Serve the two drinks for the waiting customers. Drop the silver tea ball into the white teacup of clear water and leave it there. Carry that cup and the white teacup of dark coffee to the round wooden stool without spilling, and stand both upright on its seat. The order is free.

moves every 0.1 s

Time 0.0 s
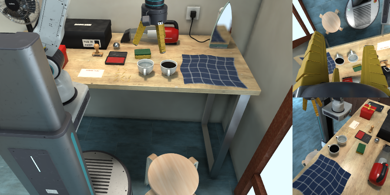C540 R508595433500600500400500506101e442530426

R500500501
R501503505500499500500
R504507510500497500500
R508516520500494500500
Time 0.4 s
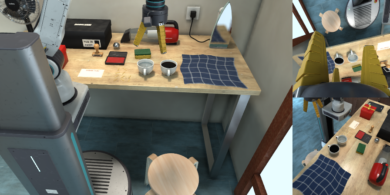C540 R509597435500600500400500505101e443530427

R513524530500491500500
R515531537500488500500
R517532539500487500500
R517533539500487499500
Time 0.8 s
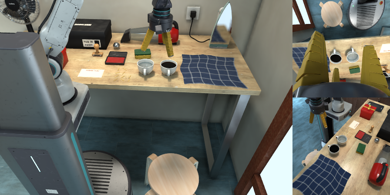C540 R516611451500600500401499486101e452536434

R517533540500487499500
R516533540500488500500
R516533540500489500500
R517533539500489499500
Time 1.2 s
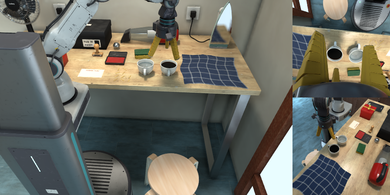C540 R523625468499600500405499468101e462546443

R517532539500489499500
R516530537500491499500
R514527533500492499500
R509521523500495499500
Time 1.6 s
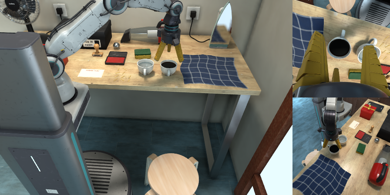C540 R529636481499600500410499457101e471560453

R505514512500498499500
R502507504
hold
hold
hold
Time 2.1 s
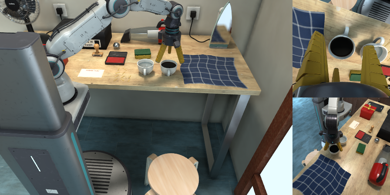C540 R530640485500600500410500455101e473564456

hold
R499500501
R499504501500499500500
R499511501
R499520501
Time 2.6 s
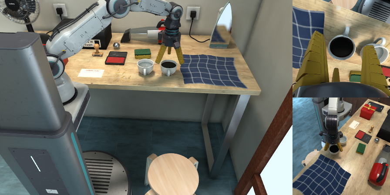C540 R530642485500600500411500455101e473564456

R499525501
R498521501
R499514501
R499507501
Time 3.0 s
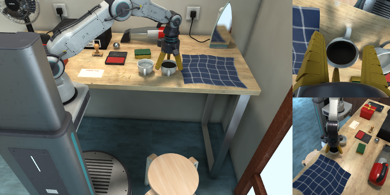C540 R530651485500600500411500455101e475567457

hold
hold
R500499500500500500474
hold
hold
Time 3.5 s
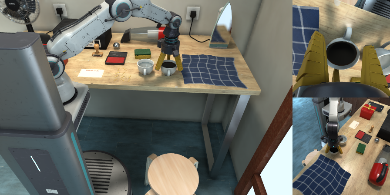C540 R530652485500600500411500455101e475568457

hold
hold
hold
hold
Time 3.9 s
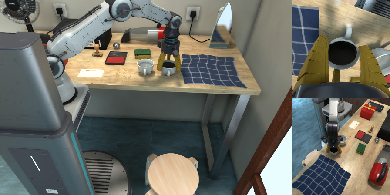C540 R530652485500600500411500455085e475568457

hold
R499498500
R499492500
R500485500
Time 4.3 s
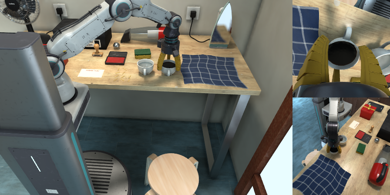C540 R530651485500600500411500455082e475567457

R500480501
R499481500
R499488500
hold
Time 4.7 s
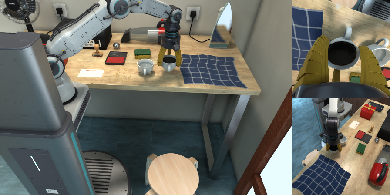C540 R530644485500600500411500455082e473565456

hold
R499499501
hold
hold
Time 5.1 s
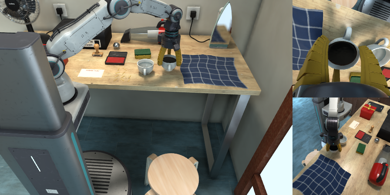C540 R530644485500600500411500455082e473565456

hold
R498498500
hold
hold
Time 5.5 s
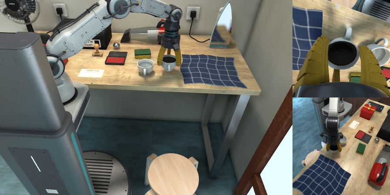C540 R530644485500600500411500455082e473564456

hold
hold
hold
hold
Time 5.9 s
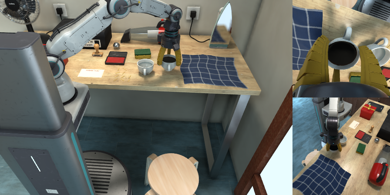C540 R530644485500600500411500455082e473564456

hold
hold
hold
R499494498
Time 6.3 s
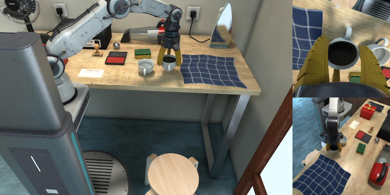C540 R530644485500600500411500455082e473564456

R499489494500501500500
R500488484500504500500
R500489473500506500500
R500491460500508500500
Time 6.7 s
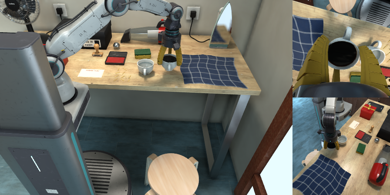C540 R530640479500600500409500459082e472560452

R500492452500509500500
R501495448500511500500
R501497447500512500500
R500501446500512500500
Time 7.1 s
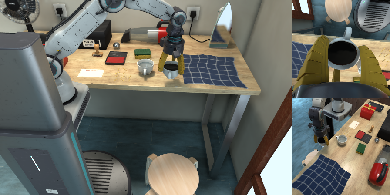C540 R531639459500600500404500472082e471553440

R500505447500512500500
R501510448500512500500
R501514449500512500500
R500520451500511500500
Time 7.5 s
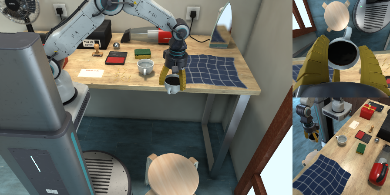C540 R531643433500600500400500492082e472552428

R500525453500511500500
R501530457500510500500
R501535460500509500500
R500539465500508500500
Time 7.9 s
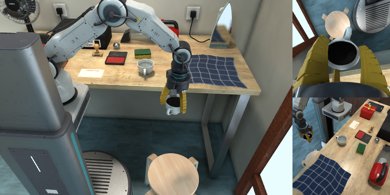C540 R532654416500600500400500505082e477558418

R500542469500508500500
R500545474500507500500
R500547477500506499500
R500548480500504499500
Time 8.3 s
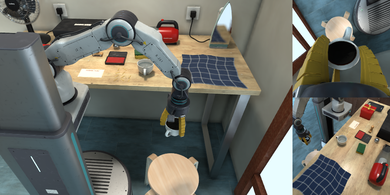C540 R532676401500600500402499517082e484571410

R500549483500504499500
R500551486500503500500
R500551489500503500500
R500552491
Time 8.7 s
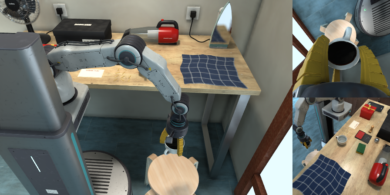C540 R533699395499600500403499522082e489589405

R499552493499502499500
R499552495
R500551497
R500550498
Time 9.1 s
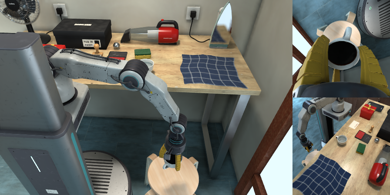C540 R533722392500600500403499524082e491611403

R499545499
R499532500
R500519501
R500508501
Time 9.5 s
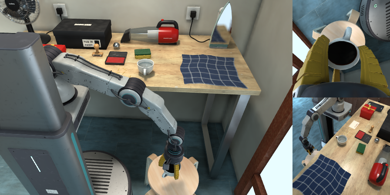C540 R533737392500600500403500524082e488628403

R500502501500501500500
hold
hold
hold
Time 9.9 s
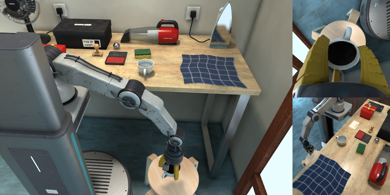C540 R533738392500600500403500525082e488630403

hold
R500497500
R501497500
hold
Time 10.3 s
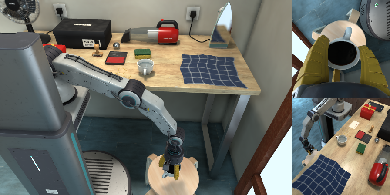C540 R533738392500600500403500525082e488629403

hold
hold
hold
hold
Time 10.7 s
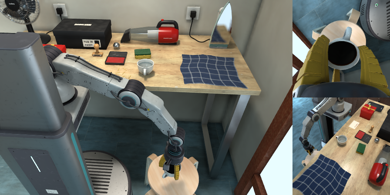C540 R533738392500600500403500525082e488630403

hold
R499500501
R499506501e500506500
R500514501e500514500
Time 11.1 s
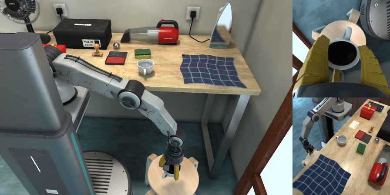C540 R533739392500600500403500525082e488631403

R499521500e500522500
R500525500e498527500
R500524500e499526500
R499522501e500522500
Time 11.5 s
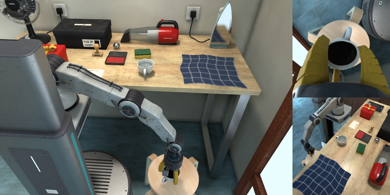C540 R533750392500600500403500525082e487642403

R500519501e501518500
R500520501e500521500
R500519500e500519500
R499516500e502515499
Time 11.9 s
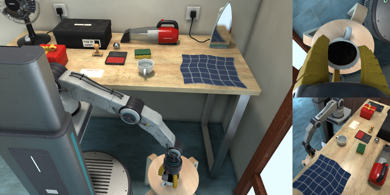C540 R533758392500600500403500525082e487652403

R500511500e503508499
Re502504500
hold
hold
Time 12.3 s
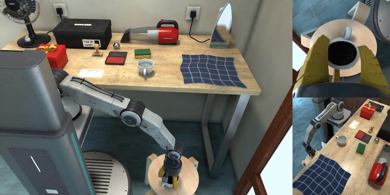C540 R533762392500600500403500525082e488654403

hold
hold
hold
hold
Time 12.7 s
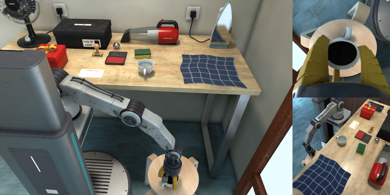C540 R533763392500600500403500525082e488654403

hold
hold
R499500501
R499502501
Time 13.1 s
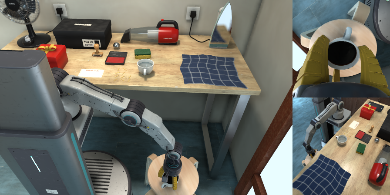C540 R533763392500600500403500525082e488654403

R500504500
R500504500
R499504500
R500504501
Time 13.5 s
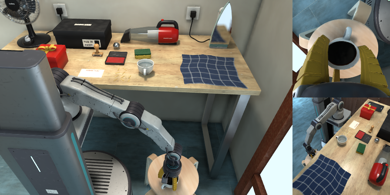C540 R533765392500600500403500525082e487657403

R500504501
R499504501
R499498500
hold
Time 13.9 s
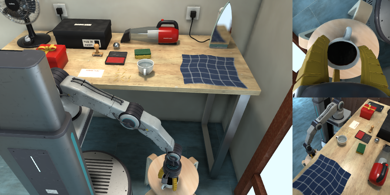C540 R533766392500600500403500525082e487658403

hold
hold
hold
hold
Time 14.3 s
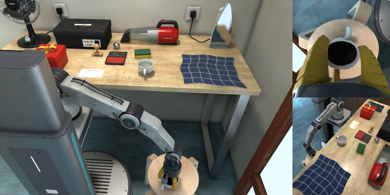C540 R533766391500600500403500525082e487658403

hold
hold
R500499501
hold
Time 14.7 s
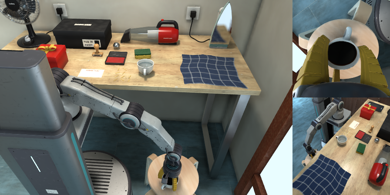C540 R533766392500600500403500525082e487658403

hold
hold
hold
hold
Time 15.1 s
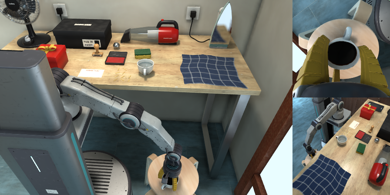C540 R533766392500600500403500525082e487658403

hold
hold
hold
hold
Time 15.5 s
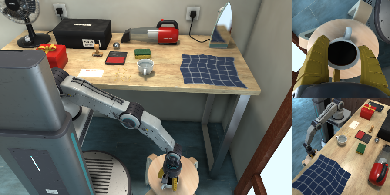C540 R533766392500600500403500525082e487658403

hold
R499499501500500500513
R499498501
R499491500
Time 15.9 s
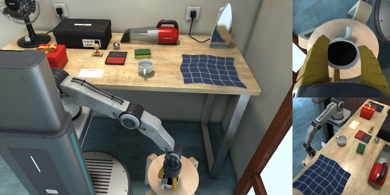C540 R533766392500600500403500525082e487658403

R500480500500499500511
R500465500
R500453501500498500496
R499446502500496500500
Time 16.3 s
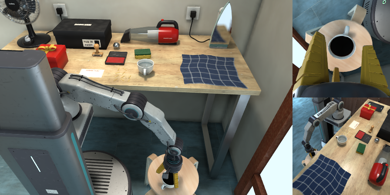C540 R533752392500600500403500523097e490641402

R498445504500495500497
R497444505500494500500
R496444506500493500500
R496445508500492500500
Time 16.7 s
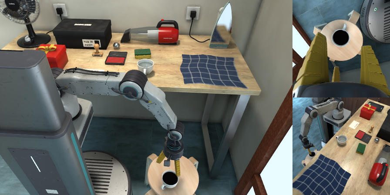C540 R532731393501600500401501516094e489616404

R496446510500492501495
R494446513500491501500
R493446514500490500496
R492447516500490500500
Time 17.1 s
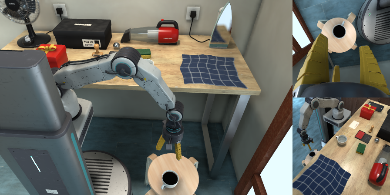C540 R530705398502600500400502501087e483596408

R491449518500489500497
R490450521500488500500
R489451524500487501497
R488452527500486501500
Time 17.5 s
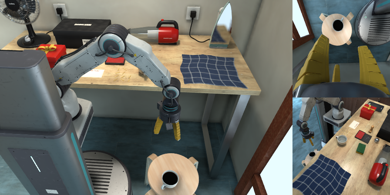C540 R526683407502600500401502483082e474579414

R486454529500485500497
R485457531500484500500
R484460533500483500497
R483463535500483500500
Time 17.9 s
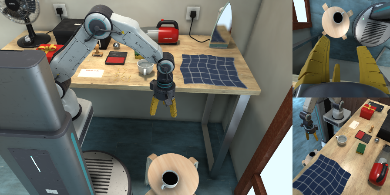C540 R520666418503600500407502463079e462567421

R483466536500482500497
R483470536500482500500
R483474536500482500497
R483477537500482500500
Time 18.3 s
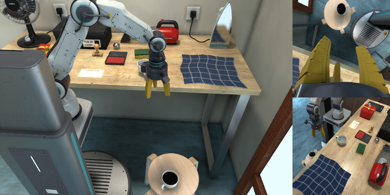C540 R512651435503600500422503437073e451559428

R484479537500482500497
R484481536500483500500
R483484535500483500497
R483486536500482500500
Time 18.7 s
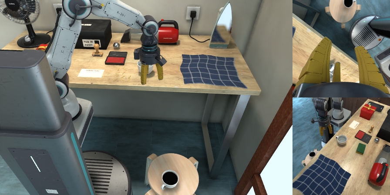C540 R505642450504600501441503419069e444556433

R483487536500482500500
R484488536500482500500
R483490536500482500500
R483491536500483500500
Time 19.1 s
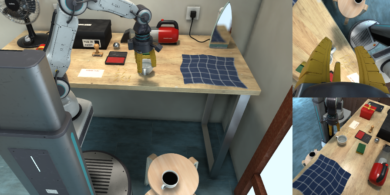C540 R498637465504600502465503406069e439554437

R483492536500483500497
R483493536500482500497
R483494537500482500497
R483496538500482500500
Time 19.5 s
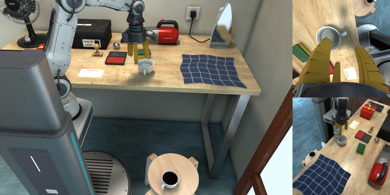C540 R491634478503600502488503401069e436555442

R482497538500482500500
R481497539500483499500
R481497540500483499500
R481498540500482499500
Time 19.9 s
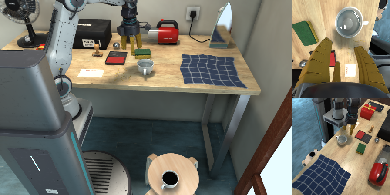C540 R483633495503600503514503401067e435556449

R480500541500482499500
R480501543500483500500
R479502545500483500500
R478503547500482499500
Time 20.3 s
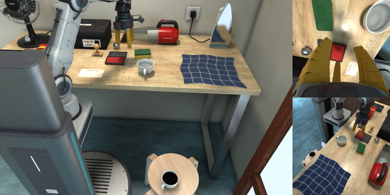C540 R473633515502600503543502410067e434560460

R477503549501482499500
R476504550501483499500
R476506550500484500500
R476507550500485500500
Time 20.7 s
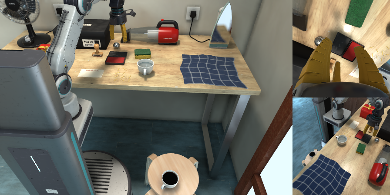C540 R463634536502600504565502424067e433569474

R477508548501486499500
R480510542501489499500
R485513533501492500500
R492515520501495500500
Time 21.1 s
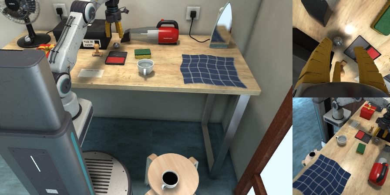C540 R455638553502600505576502435067e431584489

R497514508
R500508501
R501502499500500500500
R501499500
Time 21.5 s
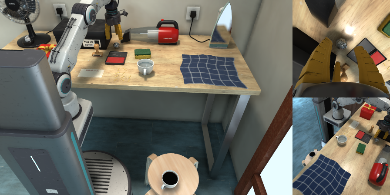C540 R453643556502600505578502438067e431586490

hold
hold
hold
hold
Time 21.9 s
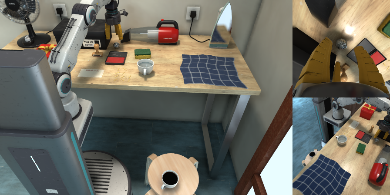C540 R454643556502600505578502438067e431587491

R500500499
hold
R501500499
hold
